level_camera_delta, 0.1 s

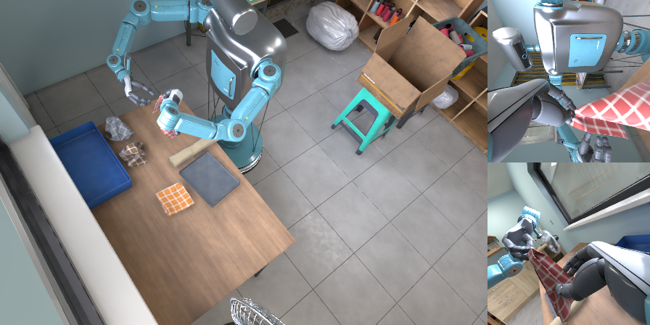R -249 1227 978, 94 24 -23, -24 -2 -97, 28, tips 15 26 125, 21 68 125, 4 69 125. L -169 1153 921, -54 65 53, -55 20 -81, 0, tips 15 -51 122, 23 -60 125, 4 -44 121. Base. Camera 1505, 12 87 48, 99 -13 0

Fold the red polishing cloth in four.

R507502494500500500501t500500500i500500501m500499500 L500500500t503482490i498516494m501502499
